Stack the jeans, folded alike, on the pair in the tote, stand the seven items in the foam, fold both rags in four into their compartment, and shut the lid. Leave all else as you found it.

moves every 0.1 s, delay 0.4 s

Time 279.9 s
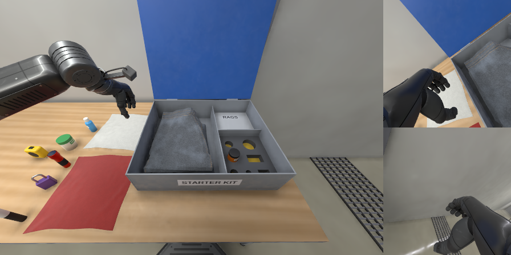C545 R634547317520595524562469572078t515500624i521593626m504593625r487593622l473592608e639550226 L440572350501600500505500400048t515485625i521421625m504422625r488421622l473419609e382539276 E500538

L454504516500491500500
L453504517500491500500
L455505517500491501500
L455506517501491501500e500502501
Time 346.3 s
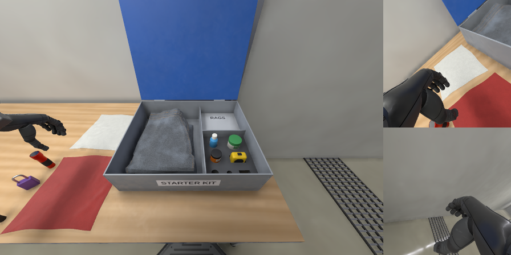C544 R634548317520595524562469572078t515500624i521593626m504593625r487593622l473592608e640550227 L376586324500600499493499400054t515488625i521419626m504419625r487419621l472416609e364553225 E500538

L466516500
L473517500
L481514500500500501500
L487510500
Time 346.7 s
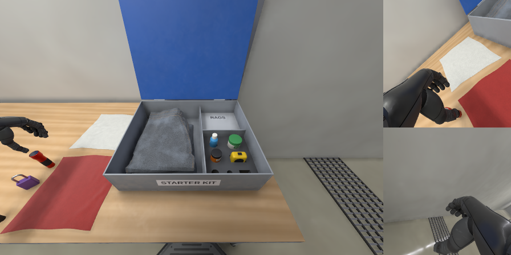C545 R634547317520595524562469572078t515500624i521593626m504593625r487593622l473592608e640550227 L357589324500600499492499400054t515488625i521419626m504419625r487419621l472416609e364553225 E500538

hold
hold
hold
hold
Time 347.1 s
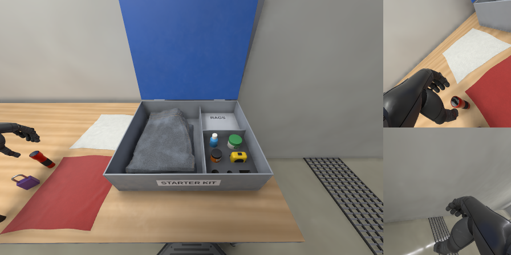C545 R634548317520595524562469572078t515500624i521593626m504593625r487593622l473592608e640550227 L345596324500600499492499400054t515488625i521419626m504419625r487419621l472416609e364553227 E500538

hold
L501500501
L502500502
hold
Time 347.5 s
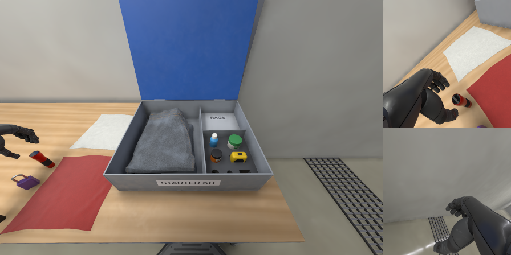C545 R634548317520595524562469572078t515500624i521593626m504593625r487593622l473592608e640550227 L344597324500600499492499400054t515488625i521419626m504419625r487419621l472416609e364553228 E500538

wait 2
L501503500t500497500i500502500m500503500r500502500l500503500
L501508500t500495500m500501500
L501512499t500498500m500502500
L501514499t500494500i500503500m500502500r500501500
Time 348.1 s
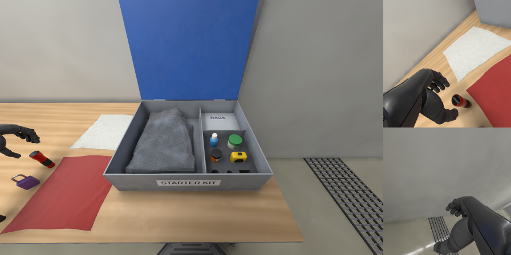C545 R634548317520595524562469572078t515500624i521593626m504593625r487593622l473592608e640550227 L344597324500600499492499400054t515488625i521419626m504419625r487419621l472416609e364553228 E500538

L501515500501500500500t500501500i500501500
L501515500t500501500m500501500
L500513500
L500510500
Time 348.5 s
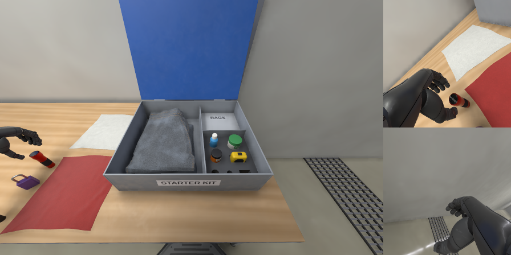C545 R634548317520595524562469572078t515500624i521593626m504593625r487593622l473592608e640550227 L345601324500600499492499400049t515484625i521421626m504420625r487420621l472419609e364553228 E500538

L501505500
L501501500
hold
hold
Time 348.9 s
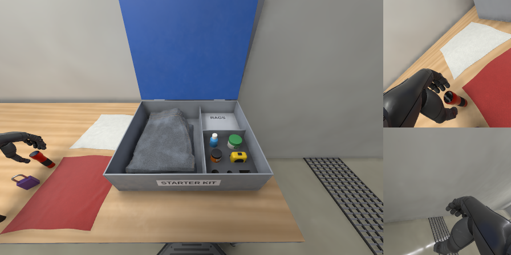C545 R634548317520595524562469572078t515500624i521593626m504593625r487593622l473592608e640550227 L345607324500600500492500400048t515484625i521422626m504422625r487421621l472419609e364553227 E500538

Lt500495500i500505500m500505500r500505500l500506500
hold
Lt500495500i500505500m500505500r500505500l500506500
Lt500495500i500506500m500505500r500505500l500506500
Lt500496500i500506500m500505500r500505500l500506500
Lt500495500i500506500m500505500r500505500l500506500
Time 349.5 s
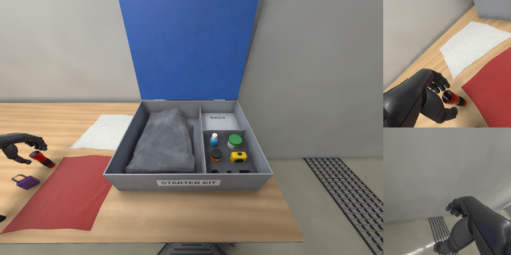C545 R634548317520595524562469572078t515500624i521593626m504593625r487593622l473592608e640550227 L345608324500600500492500400046t515484625i521423626m504423625r487422621l472420609e364553227 E500538

Lt500495500i500506500m500505500r500505500l500505500
Lt500495500i500506500m500505500r500505500l500505500
Lt500499500i500501500m500505500r500505500l500505500
Lm500502500r500505500l500505500
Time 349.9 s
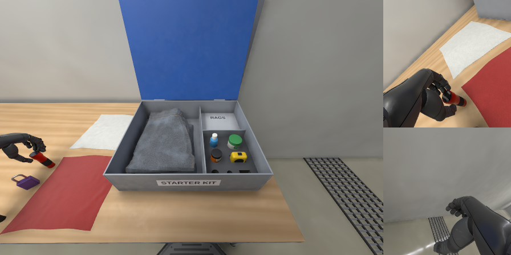C545 R634548317520595524562469572078t515500624i521593626m504593625r487593622l473592608e640550227 L345608324500600500492500400033t515478625i521431626m504430625r487429621l472428609e364553227 E500538

Lt501491498i500506498m500501499r500506500l500504500
Lt501484496i500509498m500502499
Li500509498
Lm500503499l500501500
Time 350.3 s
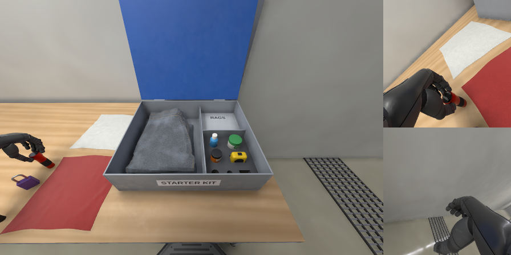C545 R634548317520595524562469572078t515500624i521593626m504593625r487593622l473592608e640550227 L345608324500600500492500400026t515476625i521434626m504435626r487435621l472435609e364553227 E500538

Li499510497m500504498r500501500
hold
hold
Lt501485496
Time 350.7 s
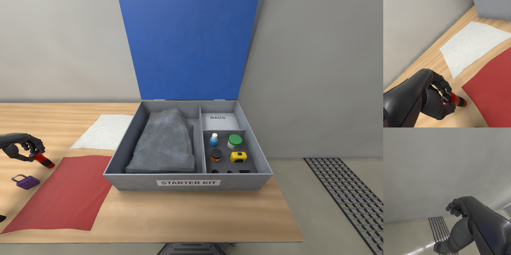C545 R634548317520595524562469572078t515500624i521593626m504593625r487593622l473592608e640550227 L345608324500600500492500400024t515474624i521434626m504434626r487440621l472439609e364553227 E500538

Lm501504499
Li500510497
hold
Lt501484496i500511497
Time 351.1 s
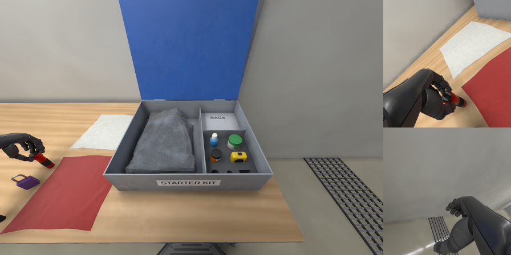C545 R634548317520595524562469572078t515500624i521593626m504593625r487593622l473592608e640550227 L345608324500600500492500400024t515474624i521435626m503435625r487441621l472439609e364553227 E500538

L501493500i499511497m500505498
L501485500
L501474501t502483495
L503467501
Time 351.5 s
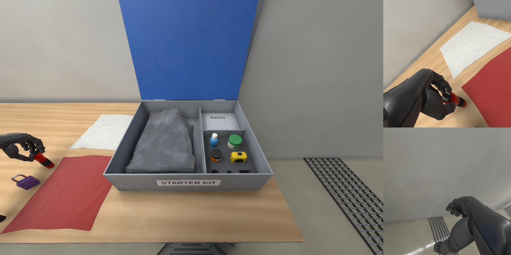C545 R634548317520595524562469572078t515500624i521593626m504593625r487593622l473592608e640550227 L345608324500600500492500400024t515473624i521435626m504434625r487441621l472439609e364553227 E500538

L508463501500502500500t502482495i499512497
L514462500500504500500
L523463501500505500500
L532464501499506500500
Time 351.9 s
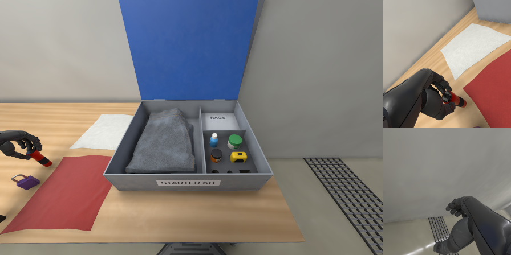C545 R634548317520595524562469572078t515500624i521593626m504593625r487593622l473592608e640550227 L345603324500600500492500400024t515473624i521435626m504435625r487441621l472439609e364553226 E500538

L539469501499506500500
L542473501500507499500
L542479500500508499500
L541483499500509500500
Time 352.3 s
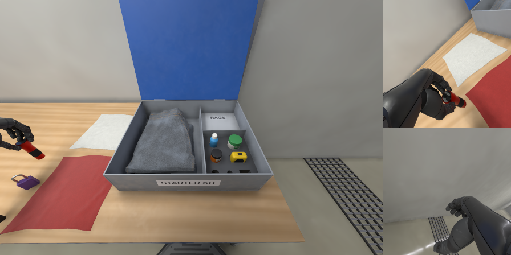C545 R634548317520595524562469572078t515500624i521593626m504593625r487593622l473592608e640550227 L350588324500600501487500401024t515473624i521434626m504434625r487441621l472439609e364553227 E500538

L541486499500510500500
L542487499500510500500
L544487500500510499500
L545488499499510499500
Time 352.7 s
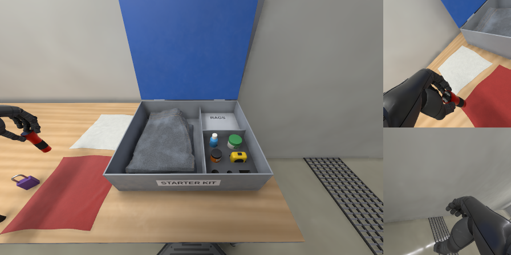C545 R634548317520595524562469572078t515500624i521593626m504593625r487593622l473592608e640550227 L366577324500600500478500403024t515473624i521434626m504434625r487441621l472439609e364552228 E500538

L546489499499510499500
L547490498500511500500
L547492498500511500500e501495515
Re500497497 L547493497500510500500e502493515
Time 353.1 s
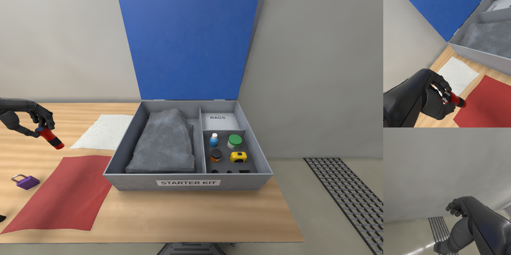C545 R634548317520595524562469572078t515500624i521593626m504593625r487593622l473592608e640550227 L381572323499600500466500406024t515473624i521434626m504434625r487441621l472439609e364552230 E500538

L547494497500510499500e502494517
Re500503501 L547497497500510499500e503495519
L546498497500510500500e504496521
L545498496500511500500e504494522
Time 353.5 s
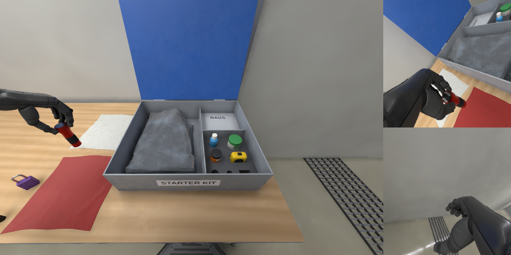C545 R634548317520595524562469572078t515500624i521593626m504593625r487593622l473592608e640550226 L402568322500600500451500413024t515473624i521434626m504434625r487441621l472439609e365551236 E500538

L545499496500511500500e505494524
L545500496500511499500e507493524
L545500496500511499500
L545500496500511500500
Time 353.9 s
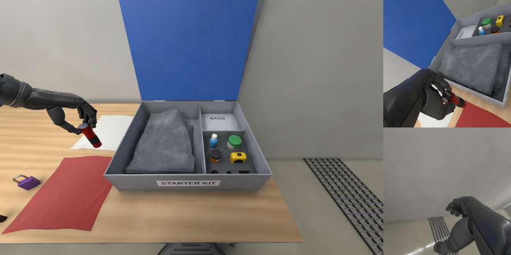C544 R634548317520595524562469572078t515500624i521593626m504593625r487593622l473592608e640550227 L421567321500600500439500421024t515473624i521434626m504434625r487441621l472439609e366549244 E500538

L545500496500510500500
L545500495500510500500
L545499495500511499500
L545499495500511499500e520491532
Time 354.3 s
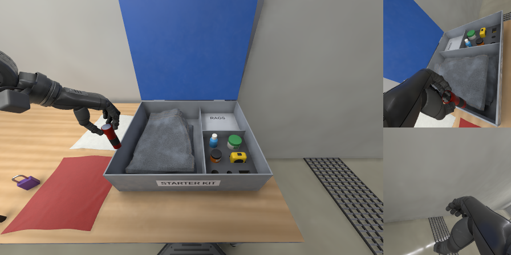C544 R634548317520595524562469572078t515500624i521593626m504593625r487593622l473592608e639550227 L440567319500600500427500431024t515473624i521434626m504434625r487441621l472439609e369546254 E500538

L546500495500511499500e521490531
L545500494500511500500e525489532
L545500494500511500500
L543501494500511500500
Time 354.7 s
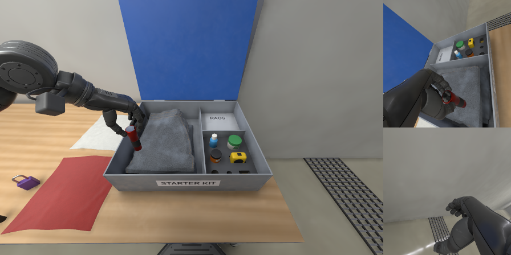C544 R634548317520595524562469572078t515500624i521593626m504593625r487593622l473592608e639550227 L458567317500600500418500443024t515473624i521434626m504434625r487441621l472439609e375544267 E500538

L544500494500511499500
L543501494500511499500
L543502494500510499500e534495526
L544503493500509499500e535494524
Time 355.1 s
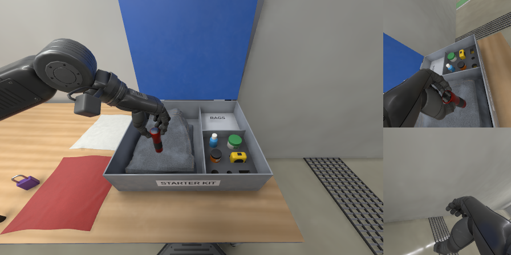C545 R634548317520595524562469572078t515500624i521593626m504593625r487593622l473592608e639550227 L477567315499600500410499457024t515473624i521434626m504434625r487441621l472439609e385540280 E500538

L547507491500509500500e539495524
L547512490500509500500
L545517490500509499500
L539520492501508499500
